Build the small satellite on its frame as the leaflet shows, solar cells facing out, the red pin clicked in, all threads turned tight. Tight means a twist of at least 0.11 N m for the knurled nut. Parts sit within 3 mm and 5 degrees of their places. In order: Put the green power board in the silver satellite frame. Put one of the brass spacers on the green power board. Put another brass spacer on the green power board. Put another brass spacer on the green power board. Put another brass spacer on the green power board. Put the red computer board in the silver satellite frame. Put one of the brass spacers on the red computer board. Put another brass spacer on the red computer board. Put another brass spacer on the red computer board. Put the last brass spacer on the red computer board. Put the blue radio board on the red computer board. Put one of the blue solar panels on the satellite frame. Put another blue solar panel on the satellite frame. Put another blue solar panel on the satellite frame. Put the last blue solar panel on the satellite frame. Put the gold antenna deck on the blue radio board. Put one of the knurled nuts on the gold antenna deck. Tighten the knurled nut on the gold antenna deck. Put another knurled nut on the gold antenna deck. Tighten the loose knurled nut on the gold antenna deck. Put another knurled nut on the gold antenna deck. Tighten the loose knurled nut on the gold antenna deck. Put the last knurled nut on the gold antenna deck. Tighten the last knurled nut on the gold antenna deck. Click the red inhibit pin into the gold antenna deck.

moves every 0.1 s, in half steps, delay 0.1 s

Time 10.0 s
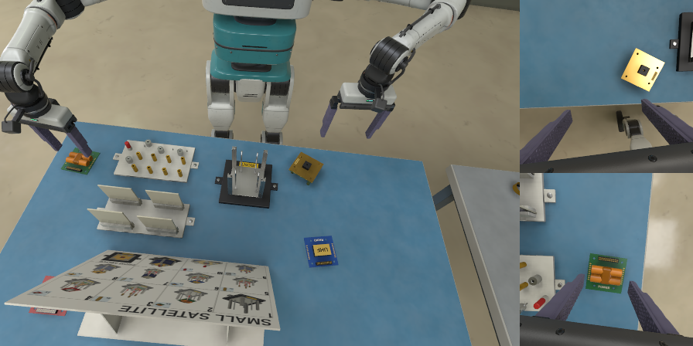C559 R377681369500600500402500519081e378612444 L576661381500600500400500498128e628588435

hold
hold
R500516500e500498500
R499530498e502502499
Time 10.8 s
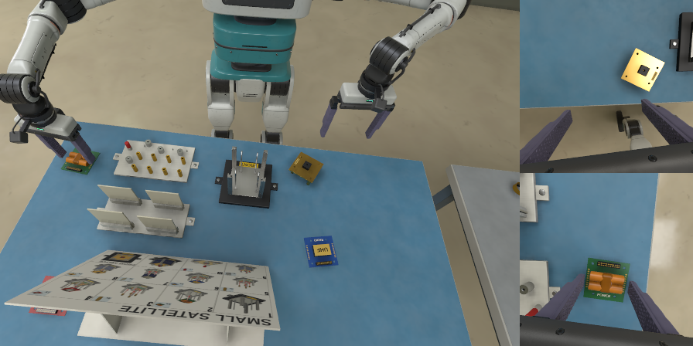C559 R377688369500600500402500519081e378614443 L576661381500600500400500498128e628588435

hold
hold
hold
R500500500500500500460
R500500500500500500460
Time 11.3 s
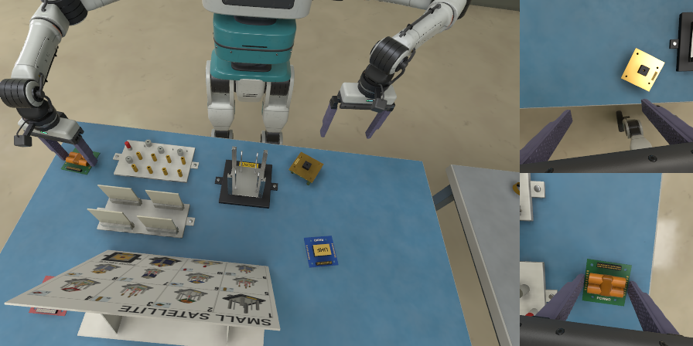C559 R377691369500600500402500519081e378615443 L576661381500600500400500498128e628588435

R500500500500500500460
hold
R500500500500500500460
R500500500500500500490
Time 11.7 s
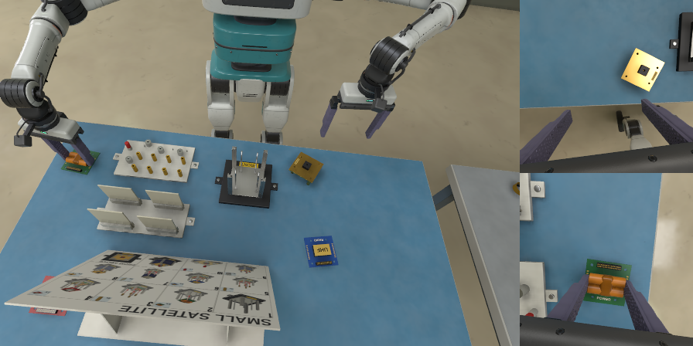C559 R377691369500600500402500519063e378615443 L576661381500600500400500498128e628588435

R500500500500500500490
R500500500500500500490
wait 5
R507484500
R521468499
R551456494500498500500
R578452489
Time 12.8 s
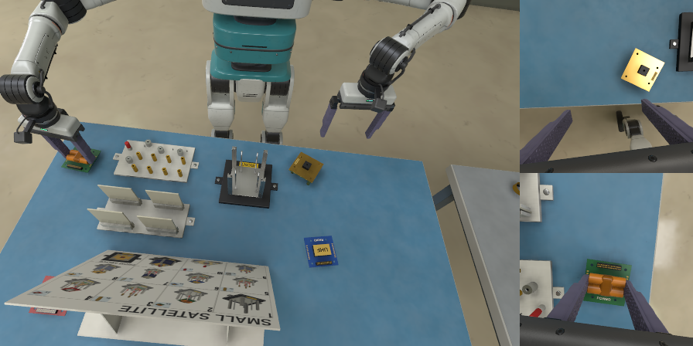C559 R382685368500600500402500519063e378613443 L576661381500600500400500498128e628588435

R594452488500498500500
R599456487500498500500
R602460490502496499500
R601460488
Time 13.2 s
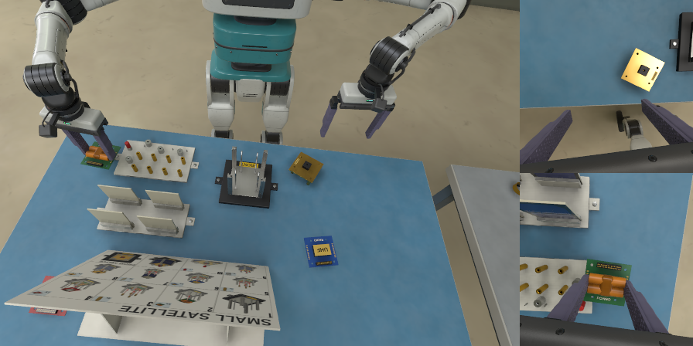C559 R403676365499600500401500517063e382612437 L576661381500600500400500498128e628588435

R601462488
R601464488500498500500
R602466490e537490453
R604468489499498498500
